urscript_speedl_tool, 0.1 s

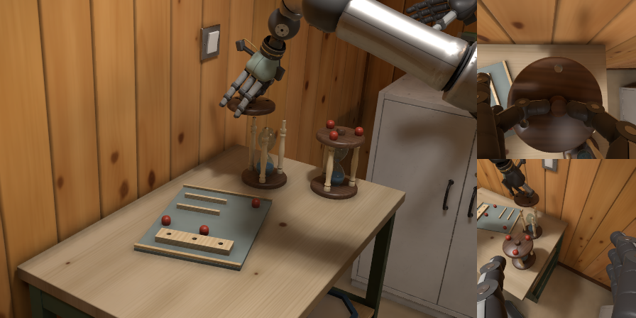R 494 288 1578, -83 55 13, 6 -15 99, 126, tips 0 -75 145, 23 74 147, 0 74 147, -23 74 147. L 54 482 1486, -29 91 30, 61 -6 79, 17, tips 0 20 129, 23 -86 142, 0 -15 131, -23 -78 145. Base. Camera 1558, 2 40 91, 100 -5 0

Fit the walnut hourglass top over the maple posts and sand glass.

speedl(in_tool([0.000, 0.000, 0.000, 0.00, 0.00, 0.00]), a=5) # right
rq_move(0) # right
set_thumb([0.000, 0.000, 0.000]) # right
set_index([0.000, 0.000, 0.000]) # right
set_middle([0.000, 0.000, 0.000]) # right
set_ring([0.000, 0.000, 0.000]) # right
speedl(in_tool([-0.125, 0.103, 0.037, -0.05, 0.01, 0.18]), a=5) # left
rq_move(249) # left
set_thumb([0.000, 0.000, 0.000]) # left
set_index([0.000, 0.000, 0.000]) # left
set_middle([0.000, 0.000, 0.000]) # left
set_ring([0.000, 0.000, 0.000]) # left
set_base([0.000, 0.000, 0.00])
